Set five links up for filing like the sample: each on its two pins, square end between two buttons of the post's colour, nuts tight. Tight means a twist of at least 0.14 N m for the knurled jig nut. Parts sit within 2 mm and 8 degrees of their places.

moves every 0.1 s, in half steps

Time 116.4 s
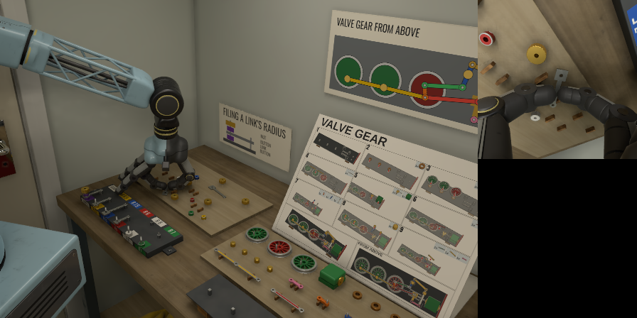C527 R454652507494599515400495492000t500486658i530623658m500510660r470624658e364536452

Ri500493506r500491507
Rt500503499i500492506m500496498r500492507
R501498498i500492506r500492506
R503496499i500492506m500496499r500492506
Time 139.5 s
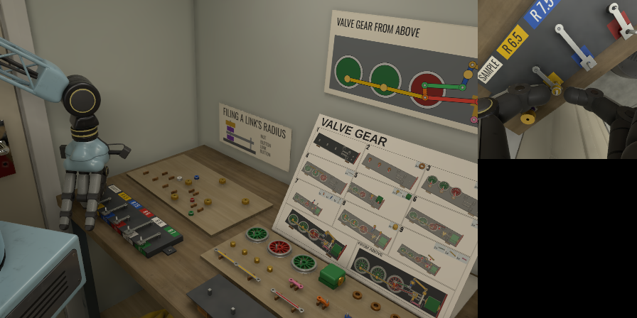C527 R413648480500600500495500400015t500479658i530621660m500518660r470619662e336513425

R502500501
R514488508500498500500i500505496r500504496
R528472519500494500500e515494511
R556460539500488500500i500502498r500502498e535494527
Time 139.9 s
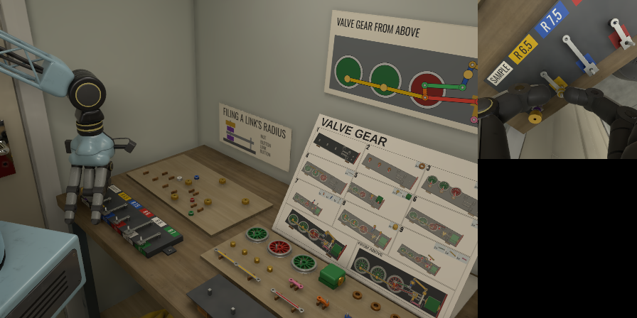C527 R417644483500600500498500400015t500479658i530625657m500518660r470624658e338512426

R580460558500482500500e558496548
R602470571500480500500e578506564
R609484575500478500500e590518573
R612496579500478500500e595526571
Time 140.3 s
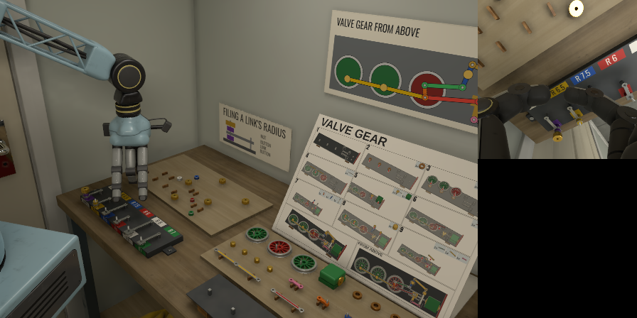C527 R436638496500600500512500401015t500479658i530625657m500518660r470625657e353514438

R612500579502478501500e599530569
R612500579502478501500
R610500578502478501500
R600508572503478499500
